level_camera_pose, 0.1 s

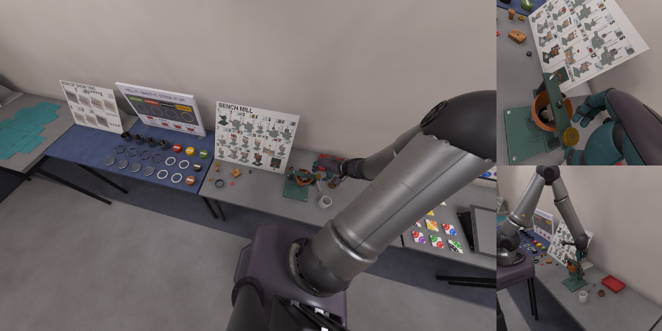R 337 690 370, 0 100 0, -51 0 86, 36, tips 14 21 124, 24 72 126, 6 73 126, -10 40 66, -21 39 60. Base. Camera 1715, 0 85 52, 100 0 0
R584673343500600500449500586036t500500500i500500500m500500500r500500500l500500500 B500500500

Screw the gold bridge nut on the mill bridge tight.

R584676343500600500449500586037l499500499
